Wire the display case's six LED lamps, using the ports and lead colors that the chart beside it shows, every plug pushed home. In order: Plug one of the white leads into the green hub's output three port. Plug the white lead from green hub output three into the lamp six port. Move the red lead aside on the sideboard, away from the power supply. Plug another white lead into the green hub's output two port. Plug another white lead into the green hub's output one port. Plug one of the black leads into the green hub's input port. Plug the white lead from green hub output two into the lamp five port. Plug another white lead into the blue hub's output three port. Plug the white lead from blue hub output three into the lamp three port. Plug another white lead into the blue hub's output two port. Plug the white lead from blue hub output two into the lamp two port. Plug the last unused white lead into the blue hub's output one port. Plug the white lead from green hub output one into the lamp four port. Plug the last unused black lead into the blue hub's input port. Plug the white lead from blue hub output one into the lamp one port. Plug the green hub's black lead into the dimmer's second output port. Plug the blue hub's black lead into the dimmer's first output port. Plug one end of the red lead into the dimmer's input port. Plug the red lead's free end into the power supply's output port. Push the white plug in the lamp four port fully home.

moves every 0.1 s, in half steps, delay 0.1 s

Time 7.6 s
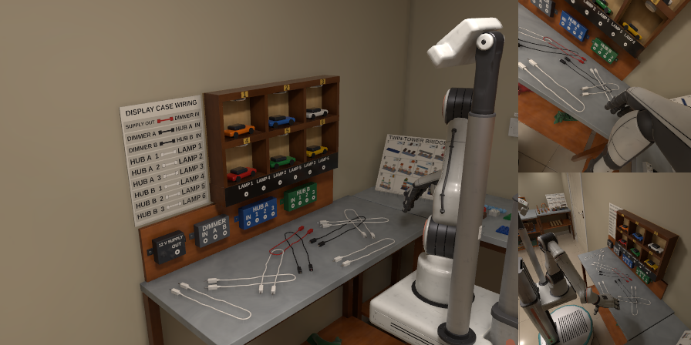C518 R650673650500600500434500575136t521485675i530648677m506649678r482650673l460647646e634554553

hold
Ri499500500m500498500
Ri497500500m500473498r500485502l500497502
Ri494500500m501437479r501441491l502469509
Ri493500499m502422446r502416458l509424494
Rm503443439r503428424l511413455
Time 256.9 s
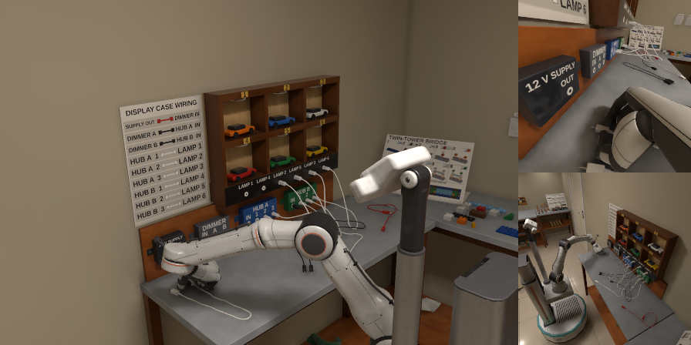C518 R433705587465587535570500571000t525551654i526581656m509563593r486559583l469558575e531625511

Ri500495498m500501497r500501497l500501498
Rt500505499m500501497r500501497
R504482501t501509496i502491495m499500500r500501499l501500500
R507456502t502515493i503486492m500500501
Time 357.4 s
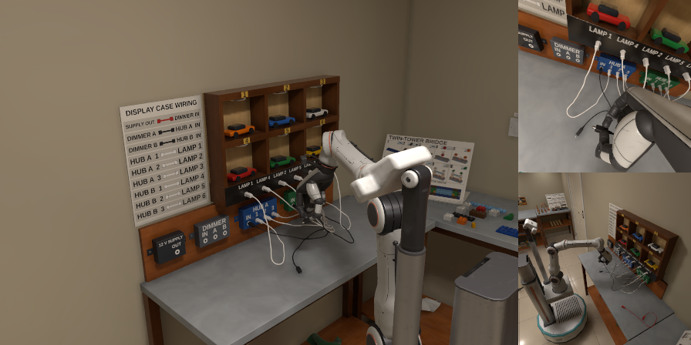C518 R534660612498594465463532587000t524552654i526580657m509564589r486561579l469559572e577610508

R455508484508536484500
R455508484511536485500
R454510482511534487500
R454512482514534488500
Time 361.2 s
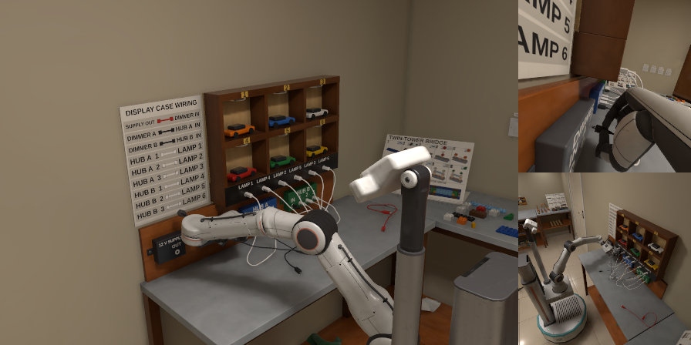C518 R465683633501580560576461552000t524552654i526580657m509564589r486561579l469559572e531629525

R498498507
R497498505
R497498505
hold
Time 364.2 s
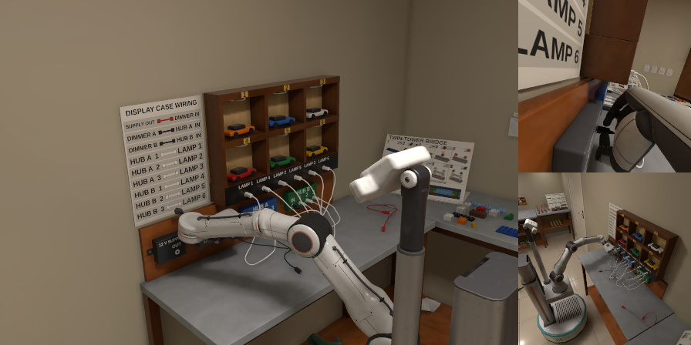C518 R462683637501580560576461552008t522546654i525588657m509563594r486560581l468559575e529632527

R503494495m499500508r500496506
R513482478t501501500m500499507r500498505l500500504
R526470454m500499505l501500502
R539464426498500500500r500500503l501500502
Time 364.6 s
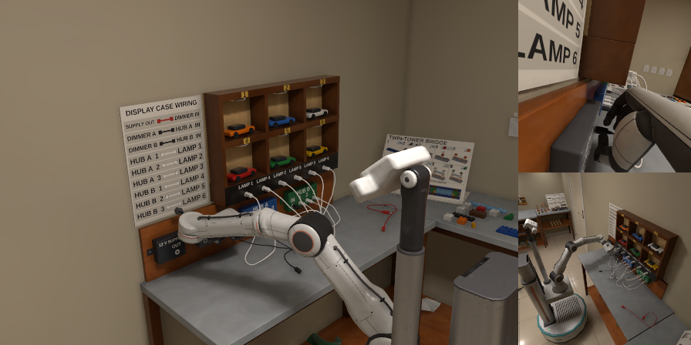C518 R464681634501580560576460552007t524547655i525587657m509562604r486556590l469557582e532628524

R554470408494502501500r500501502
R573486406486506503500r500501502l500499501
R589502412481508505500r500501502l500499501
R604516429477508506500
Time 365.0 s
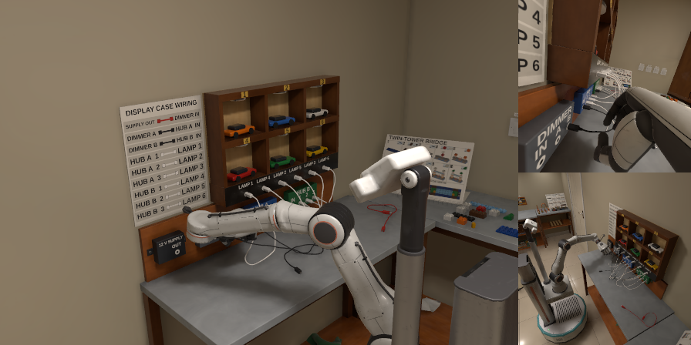C518 R477677614500583555577465553006t524547654i525587657m509561605r486557593l469556584e548616513

R612526443473506507500
R617534457469506508500
R618538462469508508500
R616540469471508507500
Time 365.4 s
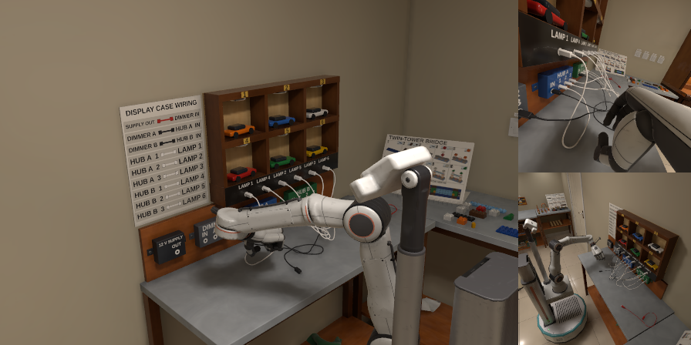C518 R500684602496592539581481555006t524547654i525587657m509561605r486557594l469556584e569610504

R613540472473508509500
R595534476479506507500
R582528480483506506500
R558520486488506503500
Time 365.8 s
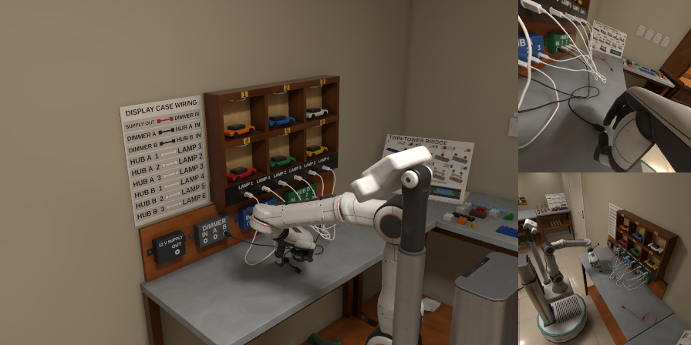C518 R523693596490597523584496554006t524547654i525587657m509561605r486557594l469556584e583609495

R541514492492504500500
R520508497496502499500
R508502498
hold
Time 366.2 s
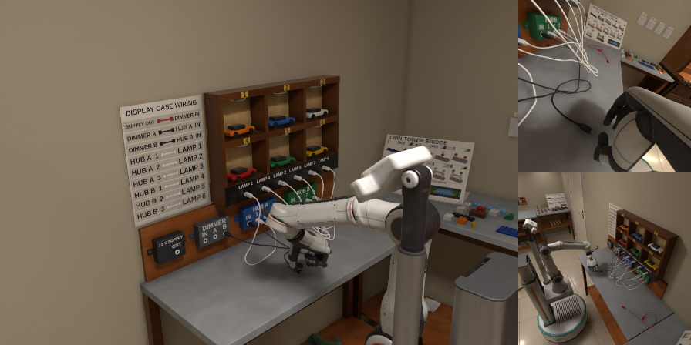C518 R530695594489598518585500552006t524547654i525587657m509561605r486557594l469556584e585610493

hold
hold
hold
R500500500
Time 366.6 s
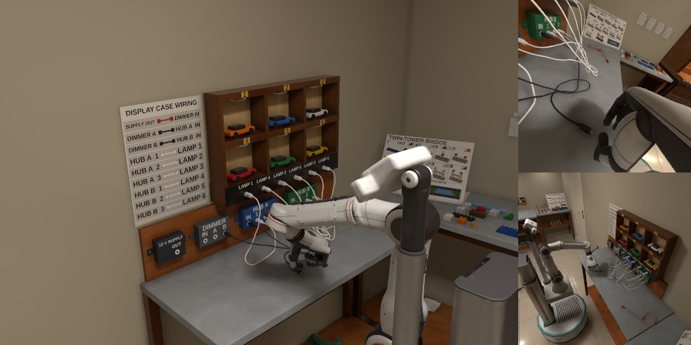C518 R530695594490598518585500552006t524547654i525587657m509561605r486557594l469556584e585610493

R498502500
hold
hold
hold
R491510515
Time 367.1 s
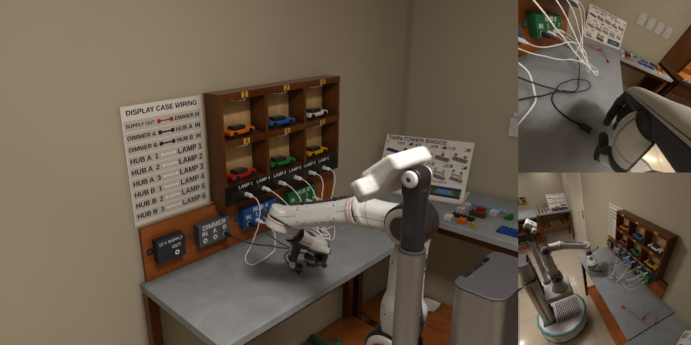C518 R530696594490598518585500552006t524547654i525587657m509561605r486557594l469556584e584610493

R482520529500502500500
R478528536500504500500
R480526534500504502500
R485524522
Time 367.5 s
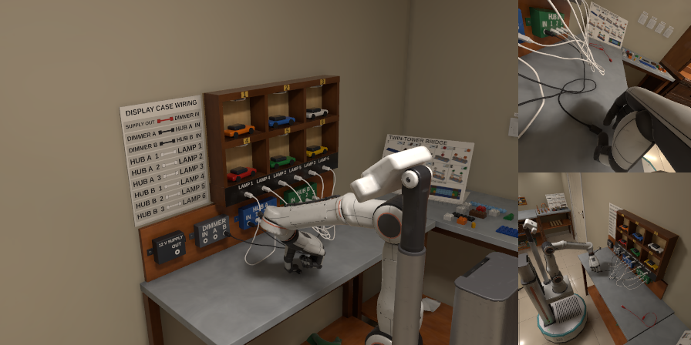C518 R525701601490598517587500550006t524547654i525587657m509561605r486557594l469556584e577609500

R493520512
R497514505
R500508500
R502502500
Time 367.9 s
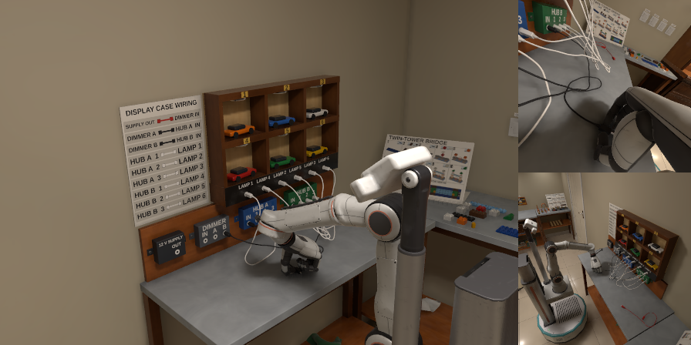C518 R524705602490598518587500550006t524547654i525587657m509561605r486557594l469556584e575610502

R502500500
hold
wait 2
R500502500
R500504500
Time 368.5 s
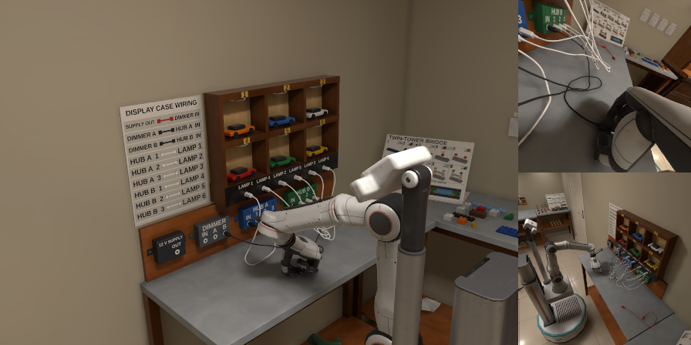C518 R524705602489598518587500550006t524547654i525587657m509561605r486557594l469556584e575610502

R502504500
R502498500
hold
hold
hold
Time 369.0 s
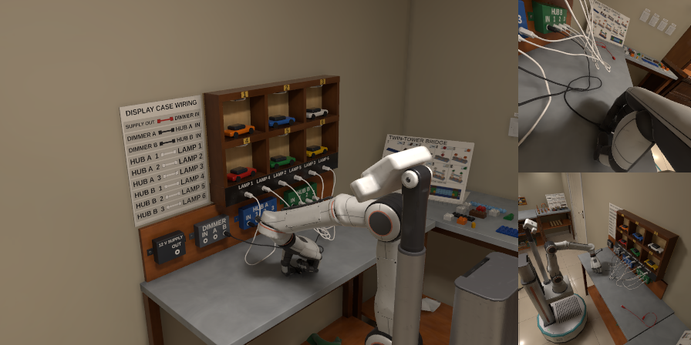C518 R524705602489598518587500550006t524547654i525587657m509561605r486557594l469556584e575610502

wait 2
Rt500504500i500495500
hold
Rt500504500i501495500
Rt500503501i501495500
Rt500498500i500499499
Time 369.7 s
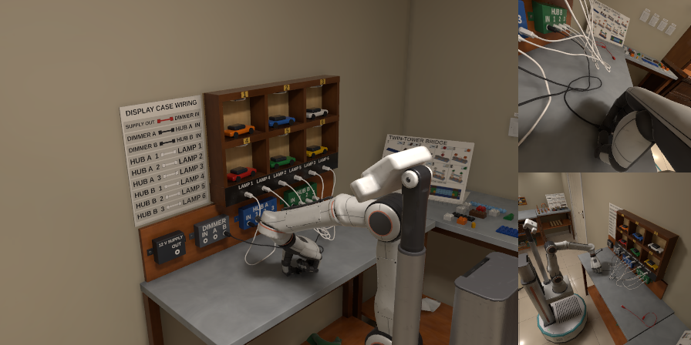C518 R524705602489598518587500550000t525551655i526582657m509561605r486557594l469556584e575610502

R500502500t500500499i500498498m500500499r500500499l501500499
R500502500t500503497i500496497m500500496r500500496l501501496
Rt501505498i501495498m500500495
Rm500500495r500500496l501501496
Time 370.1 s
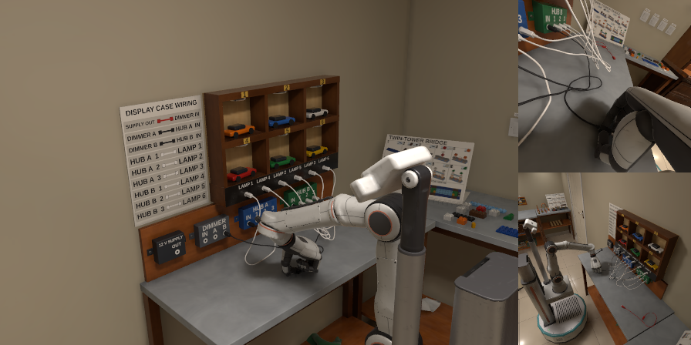C518 R524705602489598518587500550000t524550653i526581656m509562602r486557590l470556581e575610502

R502500500t501505499i501495499m500500495r500500496l501501497
Rm500500496r500500496l501501497
Rt500505498m500500496r499501496l500501497
R502502500m500500496r499501496l500500497
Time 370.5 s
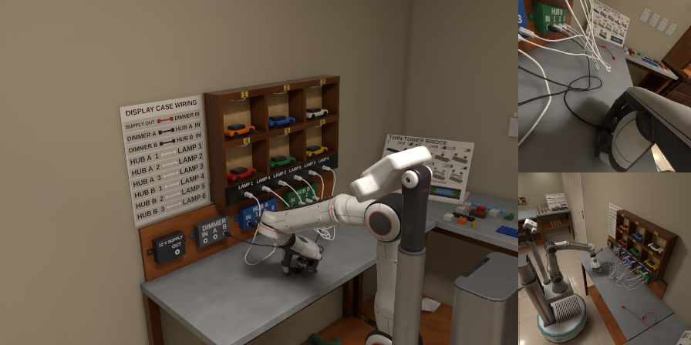C518 R524705602489598518587500550000t525551654i526580657m509562596r486557586l470558577e575610502

Rm500500496r500501496l500501497
Rm500500496r500501496l500501497
Rm500501496l500501497
Rr499502498l500501498
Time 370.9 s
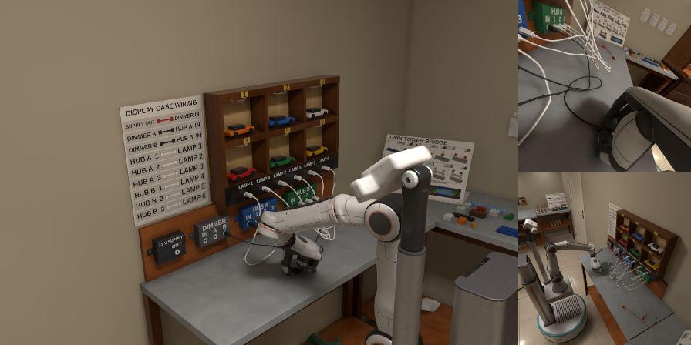C518 R524705602489598518587500550000t524551654i526580656m509562591r486558581l469559574e575610502

hold
Rt501506498m500502499r499502499
R500492498t501508497i501493497m500501500r500502499
R499474496500502500500t501510496i501491496m500501500
R494466485500514500500t502510496i502490495
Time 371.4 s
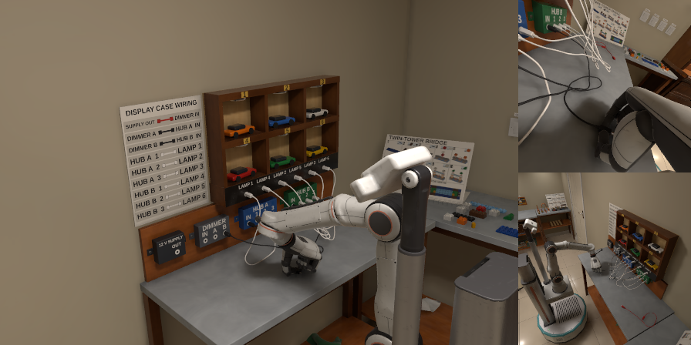C518 R524704602490598518587500550000t524551654i526580657m509564589r486561580l469560573e575610502

R485476465499534502500i502490495
R475490449499548502500t502510496
R471494441498556500500
R471498439498558499500
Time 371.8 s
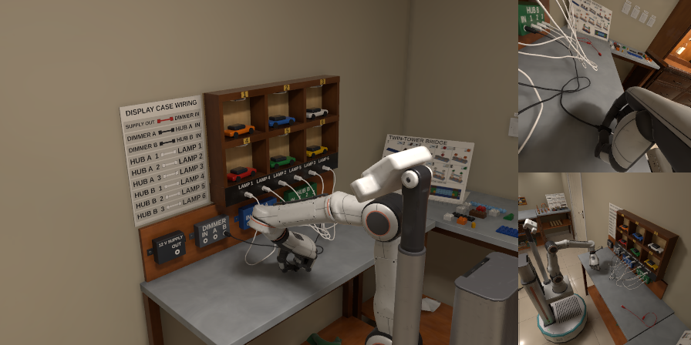C518 R520699594493598521597502524000t525551654i526580657m509564589r486561580l469559573e569610506

R471504443498556499500
R475512450498548499500
R482518459498538499500
R489522474498526499500
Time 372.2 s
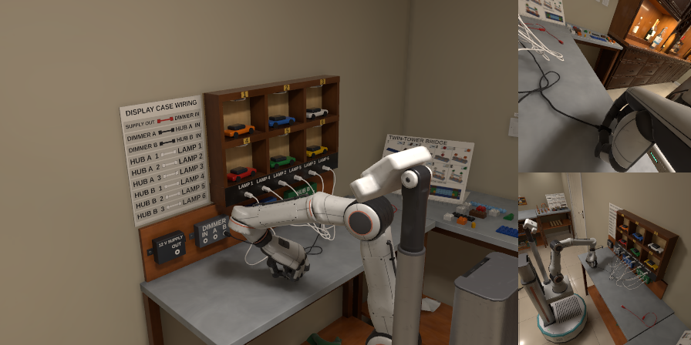C518 R515700582502598522599501486000t525551654i526580657m509564589r486561580l469559573e560613511

R496524491
R501520498
R504508499
hold
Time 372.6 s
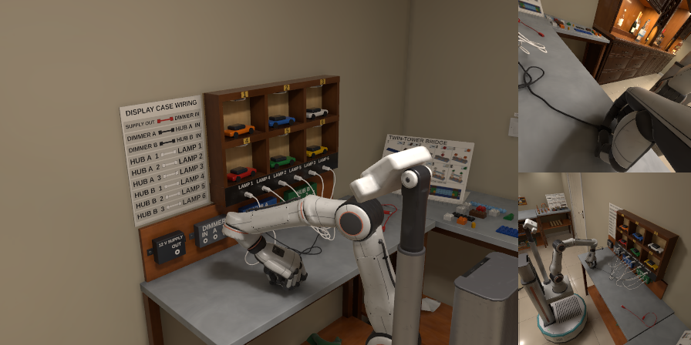C518 R514705580505598521598500478000t525551654i526580657m509564589r486561580l469559573e558613513

hold
R500500500t501508497i501493496
Rt500503499i500497499
Rt500499500i500501500
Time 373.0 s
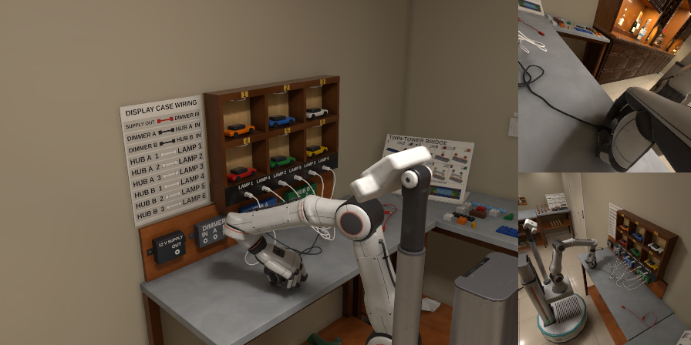C518 R514705580505598520598500478000t525551654i526580657m509564589r486561580l469559573e558613513

Rt500498500i500501500
Rt500498500i500502500
Rt500498500i500502500
Rt500497500i500504500
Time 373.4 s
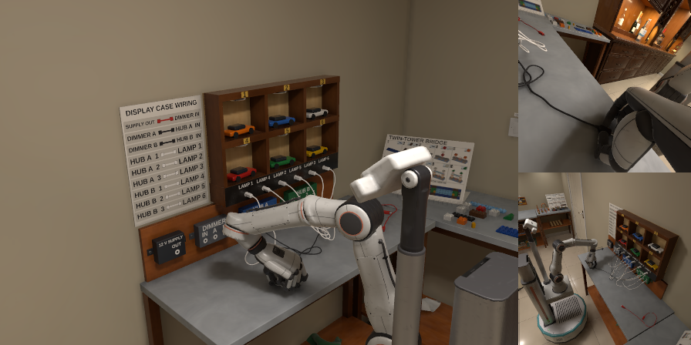C518 R514705580505598520598500478003t524549654i526583657m509564589r486561580l469559573e558613513

Ri500503500
Rt500499500i499503499m500498507r500499502l501497504
Rm500499508r500497509l500498504
Rm500500508r500498506l501497508
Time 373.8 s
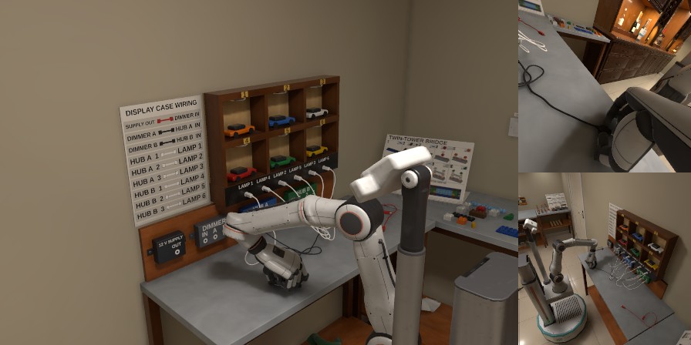C518 R514705580505598520598500478006t524547654i525587656m509562595r486559583l469557575e558613513

Rm500500504r500499504l500499505
R502496500m500500503r500498505
R502484500m500500503l500500502
R501472498m500500503r500498504l501500502
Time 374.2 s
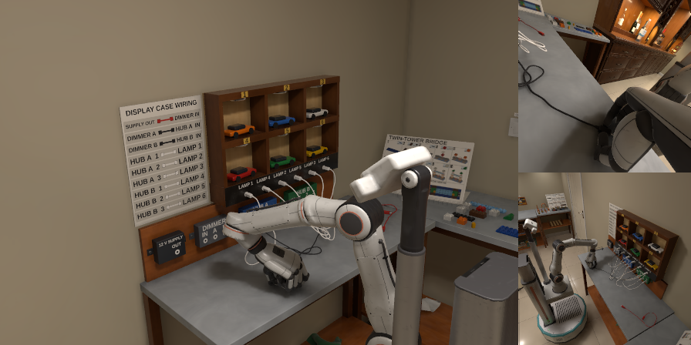C518 R514704580505598521598500478007t524547654i525587656m509562600r486556590l469556581e558613512

R498468482m500500503r500500503l501500502
R494474467m500500503l501500502
R492476461m500500503r500501502l500500502
R493478463
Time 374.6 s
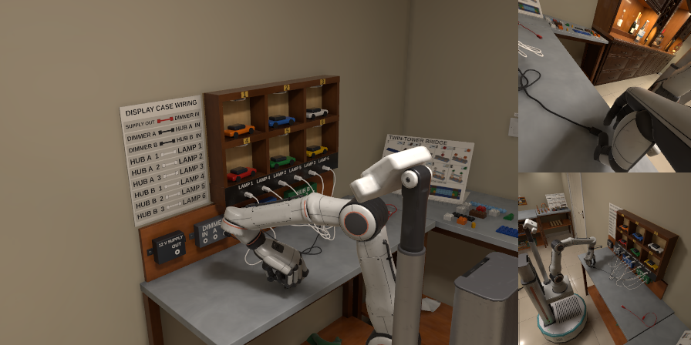C518 R513697574504598521598500479006t524547654i525587656m509562603r486557593l470556583e561612509

R497486478m499500502
hold
R502500500
Ri500499500m500500501
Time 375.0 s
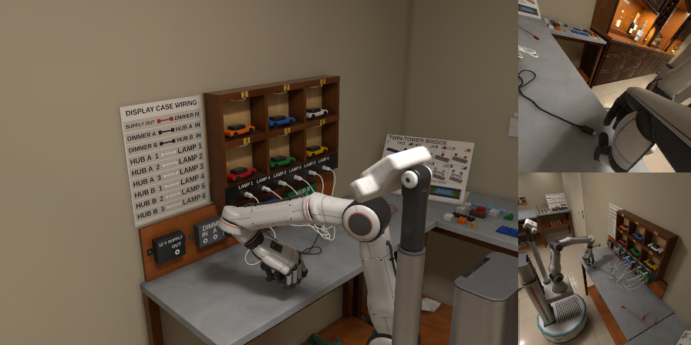C518 R512696571505598520598500478006t524547654i525587656m509562605r486557594l469556584e562612508

hold
hold
R502472501
R502446501498494500500
R504444507489478505500
